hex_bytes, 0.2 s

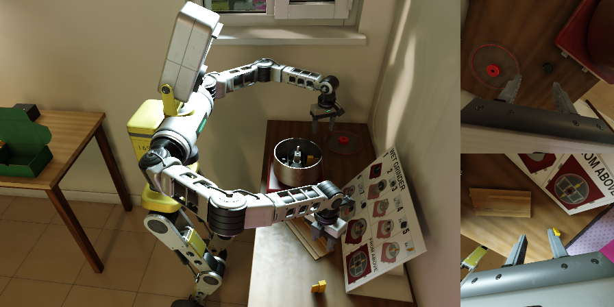R 229 871 589, 4 100 0, 67 -3 -74, 42. L 343 859 1139, 1 100 0, -98 1 -22, 62. Base. Camera 1012, -4 65 76, 100 6 0

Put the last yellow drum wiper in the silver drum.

67A9749298367CCB5F9DB8008008008008008006F9800800800
